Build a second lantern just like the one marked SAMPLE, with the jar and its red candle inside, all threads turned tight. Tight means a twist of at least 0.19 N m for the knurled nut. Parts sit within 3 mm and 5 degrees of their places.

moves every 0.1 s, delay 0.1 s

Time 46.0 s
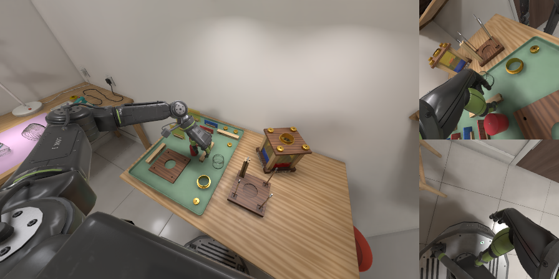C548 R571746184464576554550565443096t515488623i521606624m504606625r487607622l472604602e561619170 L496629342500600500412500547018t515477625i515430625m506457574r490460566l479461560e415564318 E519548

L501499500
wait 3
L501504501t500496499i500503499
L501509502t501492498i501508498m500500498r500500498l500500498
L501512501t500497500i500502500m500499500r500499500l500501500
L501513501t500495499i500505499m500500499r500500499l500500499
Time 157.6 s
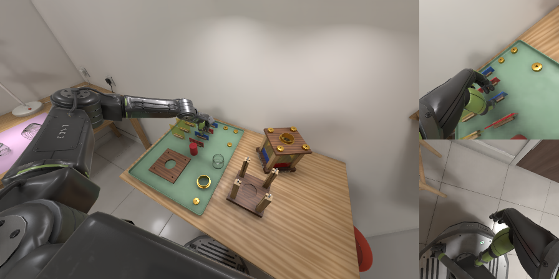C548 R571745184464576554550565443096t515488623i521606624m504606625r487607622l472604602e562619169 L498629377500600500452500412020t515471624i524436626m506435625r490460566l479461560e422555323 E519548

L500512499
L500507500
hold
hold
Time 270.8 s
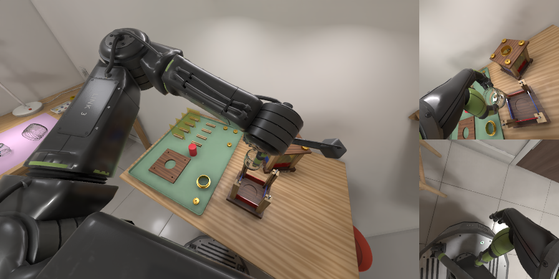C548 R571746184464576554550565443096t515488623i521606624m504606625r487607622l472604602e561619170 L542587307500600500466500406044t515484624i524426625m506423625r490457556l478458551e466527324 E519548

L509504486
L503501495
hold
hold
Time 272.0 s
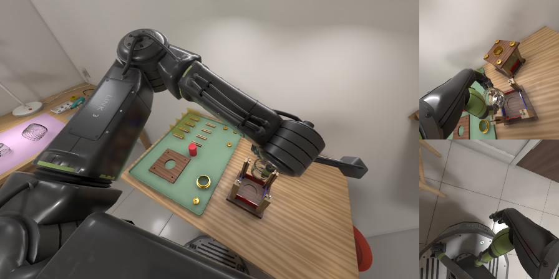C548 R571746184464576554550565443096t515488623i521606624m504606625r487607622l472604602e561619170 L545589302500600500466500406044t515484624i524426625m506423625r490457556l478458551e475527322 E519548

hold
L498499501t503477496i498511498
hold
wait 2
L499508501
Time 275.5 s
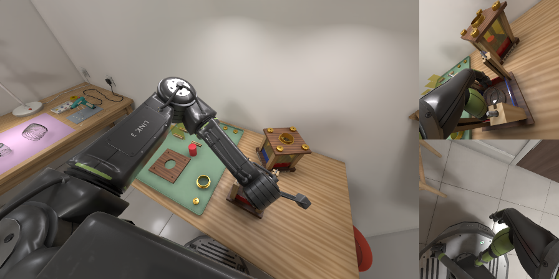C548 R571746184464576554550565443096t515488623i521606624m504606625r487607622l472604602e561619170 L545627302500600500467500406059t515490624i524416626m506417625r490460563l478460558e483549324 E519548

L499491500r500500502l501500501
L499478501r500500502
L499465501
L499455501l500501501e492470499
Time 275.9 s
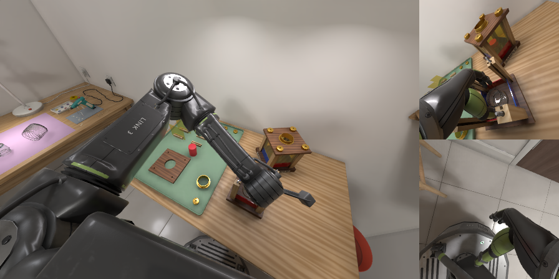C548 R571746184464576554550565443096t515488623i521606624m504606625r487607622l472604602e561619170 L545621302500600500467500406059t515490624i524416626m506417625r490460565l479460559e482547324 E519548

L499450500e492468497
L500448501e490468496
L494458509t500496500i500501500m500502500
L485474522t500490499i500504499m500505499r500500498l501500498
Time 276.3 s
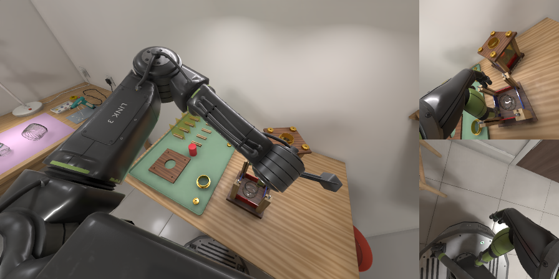C548 R571746184464576554550565443096t515488623i521606624m504606625r487607622l472604602e561619170 L545599302500600500467501406059t515490624i524416626m506417625r490460566l478461560e478534323 E519548

L476491534t500495500i500502500m500502500r500499500l501500499
L470503541t500502500m500499500r500500501
L466509543l500500501
L464512541m500499500e449509503
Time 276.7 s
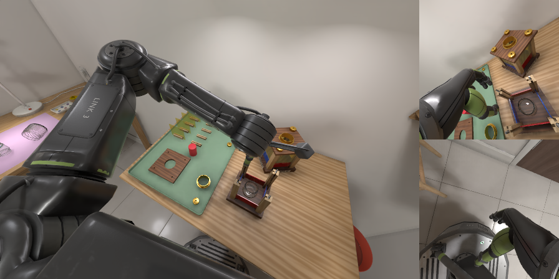C548 R571745184464576554550565443096t515488623i521606624m504606625r487607622l472604602e561619169 L535596317500600500467500406052t515486624i524418626m506419625r490460566l479461559e462532326 E519548

L463513538500501500500e449509499
L461513536e449511496
L458516533e450513492
L457518531e452513489
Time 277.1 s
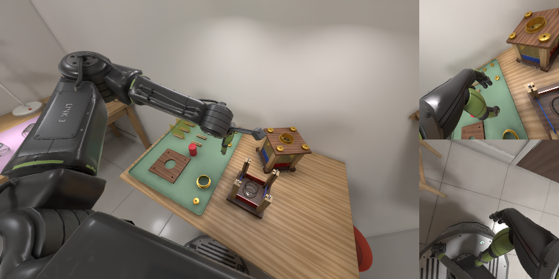C548 R571746184464576554550565443096t515488623i521606624m504606625r487607622l472604602e561619170 L518603334500600500466500406055t515488624i524418626m506418625r490460566l479461560e439536326 E519548

L458518528e455513486
L459517525
L460518521500501500500
L461518518
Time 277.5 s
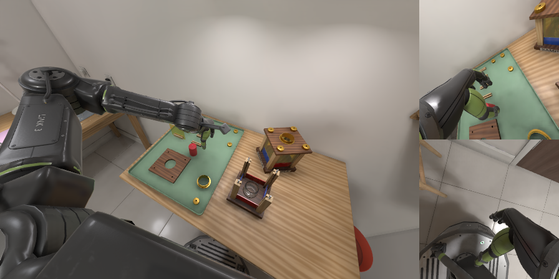C548 R571745184464576554550565443096t515488623i521606624m504606625r487607622l472604602e562619169 L500610346500600500466500406055t515488624i524418626m506418625r490460566l479461560e420542321 E519548

L465517516
L471513513e479506486
L480509508e486502490
L492503504
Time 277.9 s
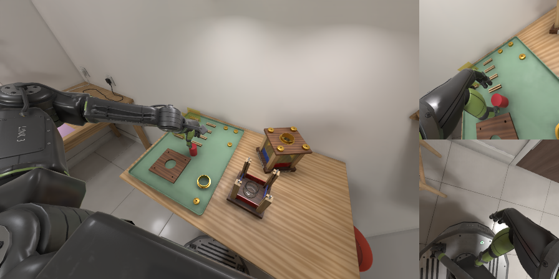C548 R572745184464576554551565443096t515488623i521606624m504606625r487607622l472604602e562619169 L486618352500600500465500406055t515488624i524418626m506418625r490460566l479461560e407547313 E519548

hold
hold
hold
hold
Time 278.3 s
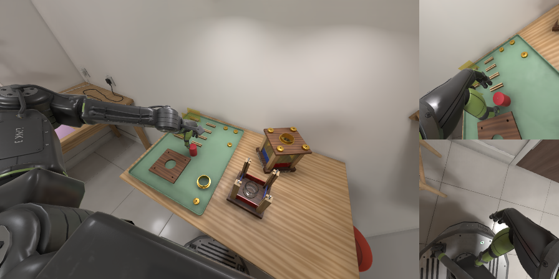C548 R571746184464576554550565443096t515488623i521606624m504606625r487607622l472604602e561619170 L485618353500600500465500406055t515488624i524418626m506418625r490460566l479461560e405547312 E519548

hold
L502500500
hold
hold
L501499500
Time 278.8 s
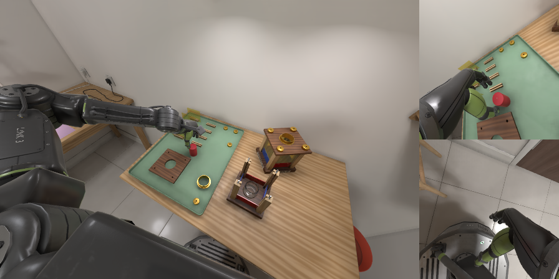C548 R571746184464576554551565443096t515488623i521606624m504606625r487607622l472604602e561619170 L485618353500600500465500406055t515488624i524418626m506418625r490460566l479461560e405547312 E519548

hold
L500500500
L500507499
L500513498
L500515498
L500514499
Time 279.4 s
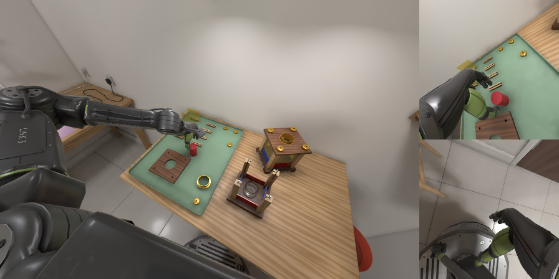C548 R571746184464576554551565443096t515488623i521606624m504606625r487607622l472604602e561619170 L485621352500600500465500406055t515488624i524418626m506418625r490460566l479461560e406549313 E519548

L501514500
L501512500
L501507500
hold
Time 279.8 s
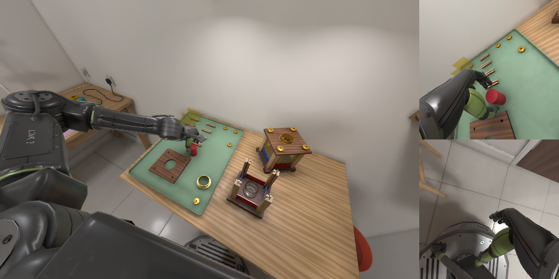C548 R571746184464576554551565443096t515488623i521606624m504606625r487607622l472604602e561619170 L485627352500600500465500406055t515488624i524418626m506418625r490460566l479461560e407552314 E519548

L500500500
Lt500494500i500505500m500505500
hold
Li500505500m500505500
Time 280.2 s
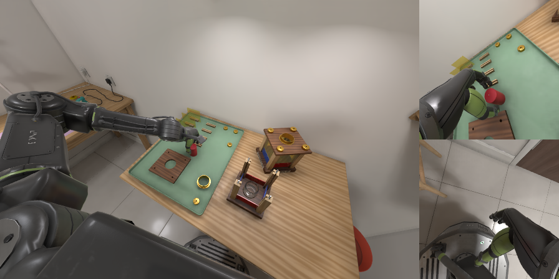C548 R571746184464576554551565443096t515488623i521606624m504606625r487607622l472604602e561619170 L485628352500600500465500406050t515486624i524421626m506421625r490460566l479461560e407552314 E519548

Lt500496500i500506500m500505500
Lt500497500i500506500m500505500
Lt500497500i500506500m500505500
Lt500496500i500506500m500505500
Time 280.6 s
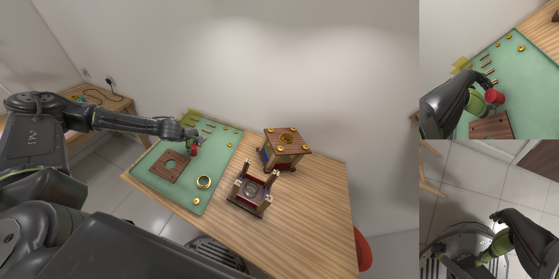C548 R571746184464576554551565443096t515488623i521606624m504606625r487607622l472604602e561619170 L485628352500600500465500406038t515481624i524428626m506427625r490460566l479461560e407552314 E519548

Li500506500m500505500
Lt500496500i500506500m500505500
Lt500497499i500502499m500501499
Lt500491499i499504499m500502499r500500498l500500498
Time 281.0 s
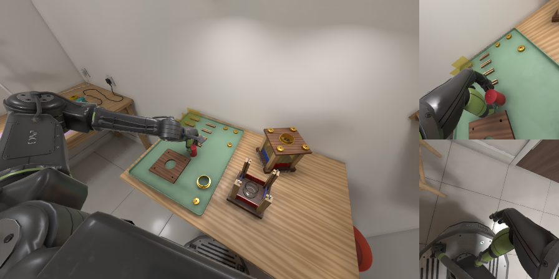C548 R571746184464576554551565443096t515488623i521606624m504606625r487607622l472604602e561619170 L485628352500600500465500406033t515480625i524433626m506431626r490460566l479461560e407552314 E519548

Lt501485497i499506498m500504498r500500497l501500497
Lt501485497i499507498m500506498
Lt501485497i499509498m500508498r500500497l501499497
Lr500500497
Ll500500498
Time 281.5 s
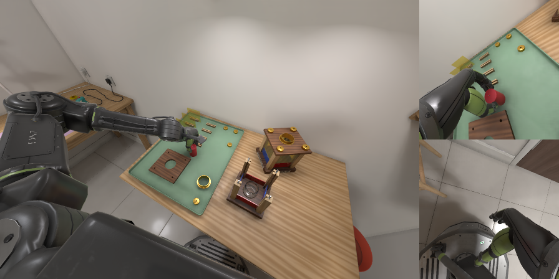C548 R571746184464576554551565443096t515488623i521606624m504606625r487607622l472604602e561619170 L485628352500600500465500406031t515478624i524433626m506431625r490460563l479461556e407552314 E519548

Lr500500497l500500498
L501498500
L501493500t502485497r500499497l500499498
L503486500
L512474496e505487503
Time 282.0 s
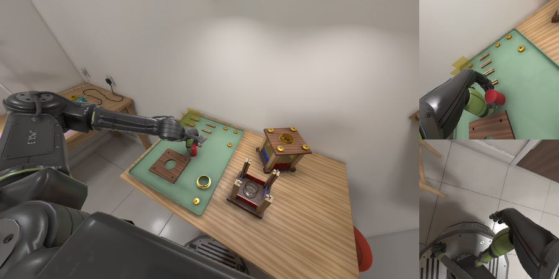C548 R571746184464576554551565443096t515488623i521606624m504606625r487607622l472604602e561619170 L485627352500600500465500406031t515478624i524433626m506431625r490460559l479460553e407552314 E519548

L524464490r500499498l500499498e514482509
L533462486e522481513
L538466484e530481516
L540468482500499500500r499499499l500499500e536481517
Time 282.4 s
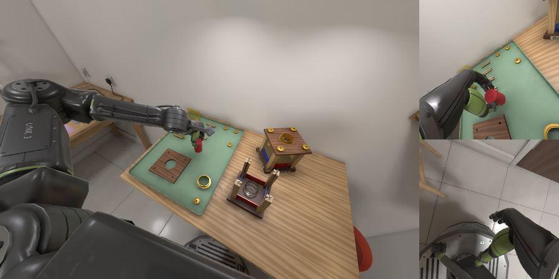C548 R571746184464576554550565443096t515488623i521606624m504606625r487607622l472604602e561619170 L494614348500600500465500406031t516478624i524433626m506431625r490459557l478459551e412545317 E519548

L539469480e536479514
L539469478
L538470476
L537470473
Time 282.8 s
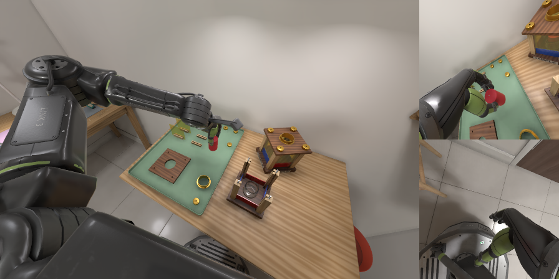C548 R571745184464576554550565443096t515488623i521606624m504606625r487607622l472604602e561619169 L511600339500600500466500406031t516478624i524433626m506431625r490458556l478458551e427536323 E519548

L535472472
L535473470e543477500
L534476468500499500500e544477497
L532484465e544483496
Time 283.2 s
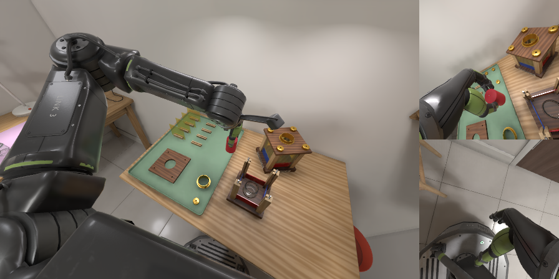C548 R571745184464576554551565443096t515488623i521606624m504606625r487607622l472604602e561619169 L527588326500600500466500406031t516478624i524433626m506431625r490458556l478458551e445527325 E519548

L529493464e544489495
L526501465e543494494
L523507467499500500500e541498493
L518508473
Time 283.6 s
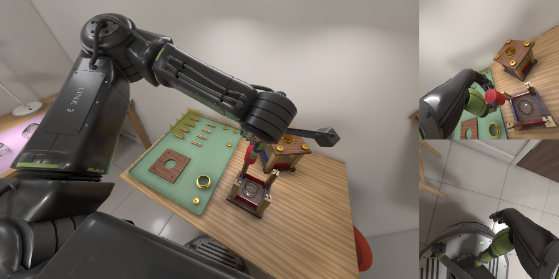C548 R571746184464576554550565443096t515488623i521606624m504606625r487607622l472604602e561619170 L540584311500600501467501406031t516478624i524433626m506431625r490458556l478458551e465521322 E519548

L513505481
L506503491
hold
hold
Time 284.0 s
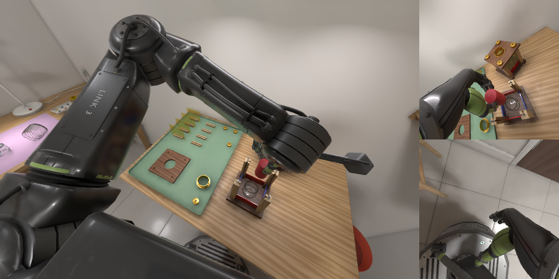C548 R571746184464576554550565443096t515488623i521606624m504606625r487607622l472604602e560619170 L546587302500600500467500406031t516478624i524433626m506431625r490458556l478458551e475522320 E519548

hold
L499499500
hold
hold
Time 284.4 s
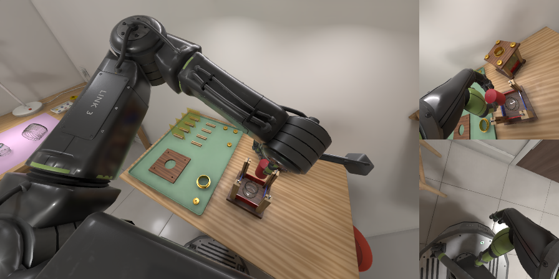C548 R571746184464576554550565443096t515488623i521606624m504606625r487607622l472604602e561619170 L546587302500600500467500406031t516478624i524433626m506431625r490458556l478458551e476522320 E519548

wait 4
L498499501
hold
L498499501
hold
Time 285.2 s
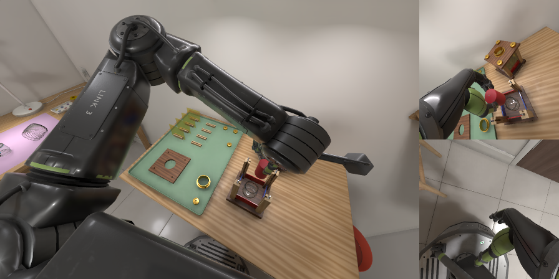C548 R571746184464576554550565443096t515488623i521606624m504606625r487607622l472604602e561619170 L546587302500600500467500406031t516478624i524433626m506431625r490458556l478458551e475522320 E519548

hold
L499504501
L498510501500500501500
L498520501
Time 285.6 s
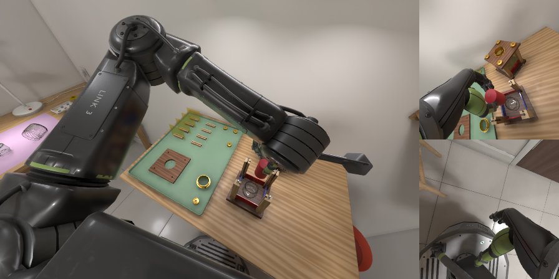C548 R571746184464576554550565443096t515488623i521606624m504606625r487607622l472604602e561619170 L546588302500600500467500406031t516478624i524433626m506431625r490458556l478458551e475522320 E519548

L498528501499500501500
L499535501
L499537501e510519503
L499531501
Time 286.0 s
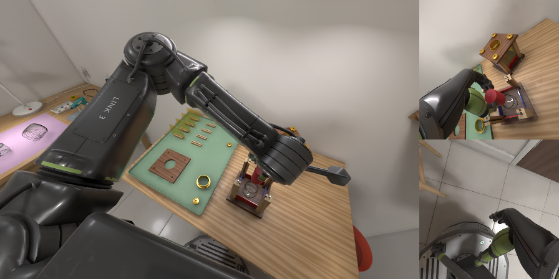C548 R571746184464576554550565443096t515488623i521606624m504606625r487607622l472604602e561619170 L545600302498600499467498406031t516478624i524433626m506431625r490458556l478458551e478529322 E519548

L498522501
L498513500
L499506500
hold
